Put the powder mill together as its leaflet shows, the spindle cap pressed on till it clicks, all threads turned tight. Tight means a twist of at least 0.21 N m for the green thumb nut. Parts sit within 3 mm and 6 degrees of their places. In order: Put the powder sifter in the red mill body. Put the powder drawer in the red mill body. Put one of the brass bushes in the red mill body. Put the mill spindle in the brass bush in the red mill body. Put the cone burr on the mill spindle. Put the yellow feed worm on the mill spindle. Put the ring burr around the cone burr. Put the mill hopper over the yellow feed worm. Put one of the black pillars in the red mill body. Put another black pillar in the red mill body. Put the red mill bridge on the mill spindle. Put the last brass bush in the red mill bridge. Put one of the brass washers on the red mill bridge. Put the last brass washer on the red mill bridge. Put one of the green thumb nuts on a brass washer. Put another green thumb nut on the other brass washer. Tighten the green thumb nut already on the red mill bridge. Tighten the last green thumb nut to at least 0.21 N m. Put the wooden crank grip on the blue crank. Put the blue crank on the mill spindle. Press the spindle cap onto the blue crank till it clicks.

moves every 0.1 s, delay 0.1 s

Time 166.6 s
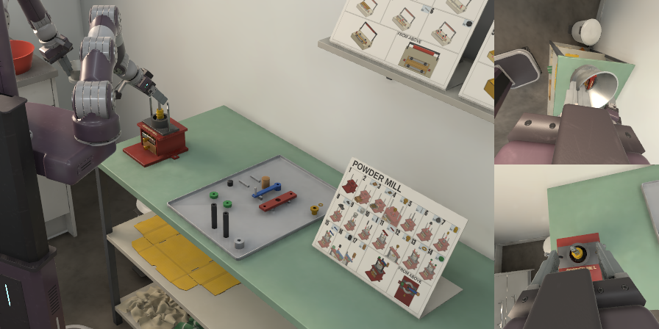C531 R423801862548577543566501425073e395700792 L348779858528593522573464559004e320670804

R527471467501490500500 L515500499
R530481461501488502500 L528501499
R529487460500487503500 L538502500
R523493466498489505500 L535501500
R516496475496492505500 L526500500
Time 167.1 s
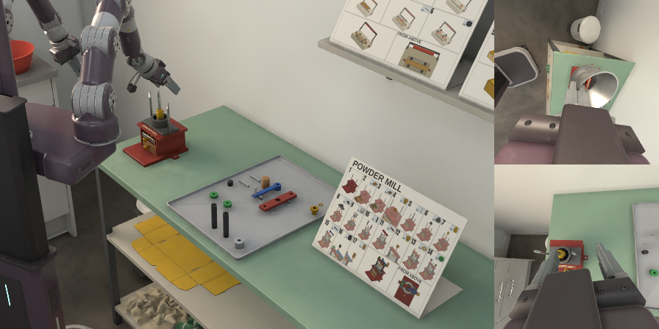C531 R436789845536577553580504440073e408685777 L361781858527594522573465559004e328673806

R511496481496494505500 L521499501
R509495483497494505500 L519501501
R510496482497494505500e511498480 L519501500
R511497481495495503500e509497486 L519500499
R512497481494496500500e508493494 L518499499e506502501
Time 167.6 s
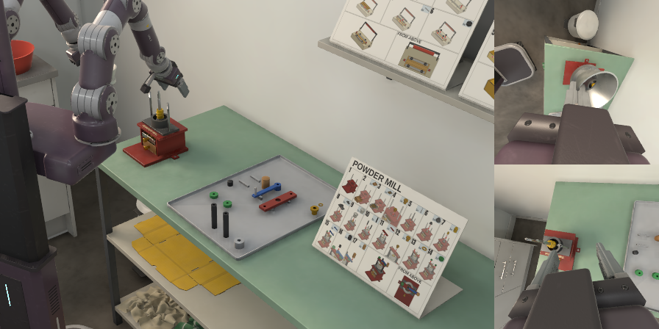C531 R442787836522583552586508450073e413683767 L372782859528593523573464559004e334675806

R511496484493496499500 L517500500
R511496485493497499500 L516501501
R511496485493497499500 L516500500
R511496484493497499500 L516500499
R513496481492496499500 L518500499
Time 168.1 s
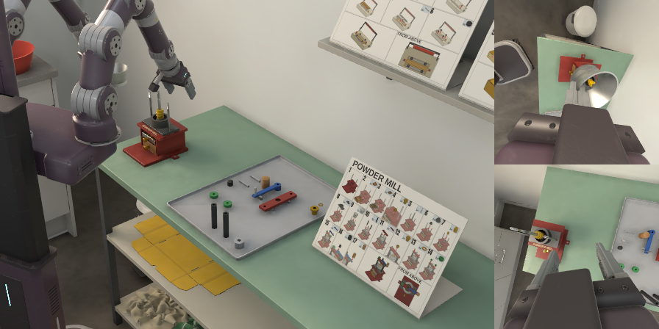C531 R447785828521588542589500454073e416679765 L382783859528593523573464559004e339677807

R514496477491494501500 L522501500
R515495476491494502500 L526501500
R515494476491494503500 L527501500
R519493470489492504500 L534502501500501500500
R524491462486489506500 L544503501
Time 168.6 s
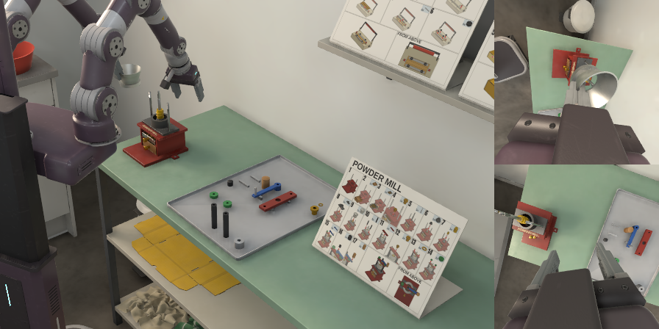C531 R455783816514595529593497465073e421676760 L395784859527594522573465559004e347683808

R524496462486488506500 L548507501
R520506468488491505500 L548512501
R513513479492494503500 L534524501
R505514492 L514539500
R499510498 L501544500
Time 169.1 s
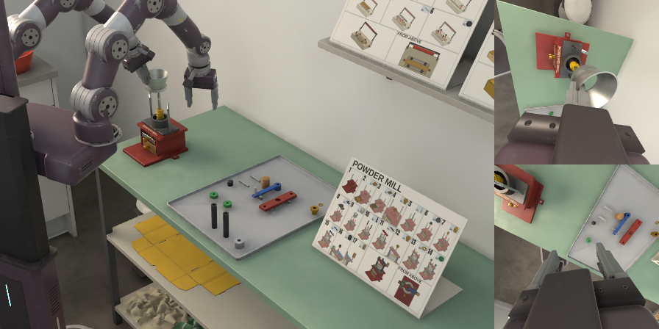C531 R465784801502599513598501480073e428678758 L416791859526594522574466558004e359694810

L496539499
L496530499
L498519499
L499510499
L498503499
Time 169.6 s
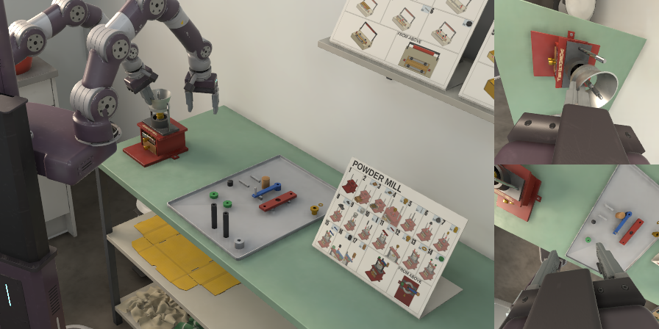C531 R464787801502599512598500481073e430680759 L417809860527594522573465558004e363706814

hold
hold
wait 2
R498499499
R497499500 L498499500
hold
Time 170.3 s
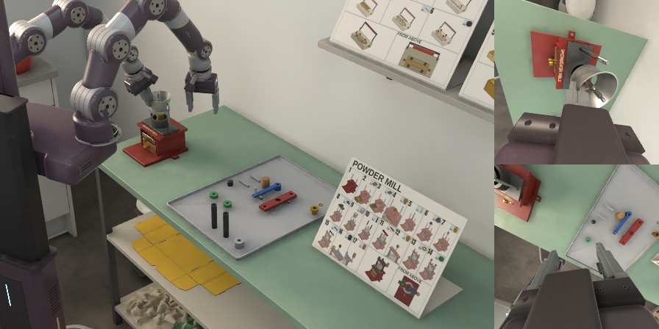C531 R465787801502599512598500481073e430680759 L416810860528594522573465558004e363707814

R497499500 L498498500
L498498500
hold
R499499499
hold
hold
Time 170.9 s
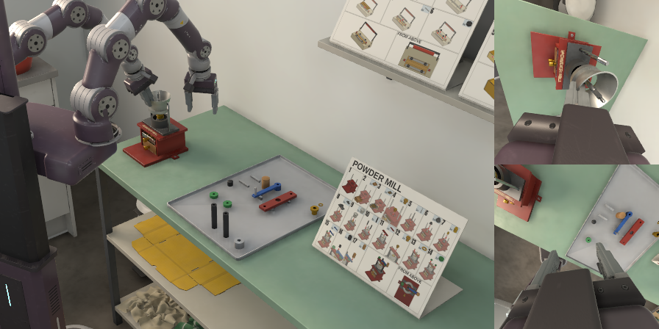C531 R464787801502599512598500480073e429680759 L416810860527594522573465558004e363707814

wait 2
L499505499
L499512499
L499514499
L499511499
L499506499
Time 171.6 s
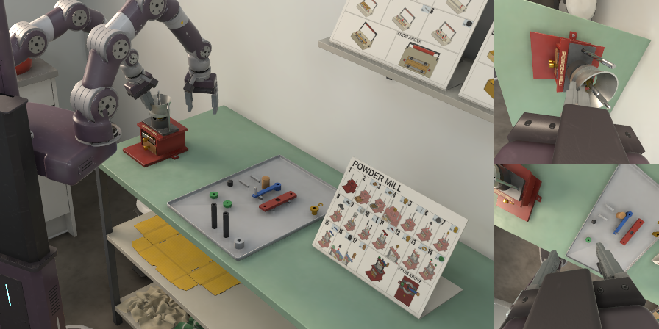C531 R464787801502599512598500481073e429680759 L416814860527594522573465558004e364710815

L499501499
hold
hold
hold
L499501500
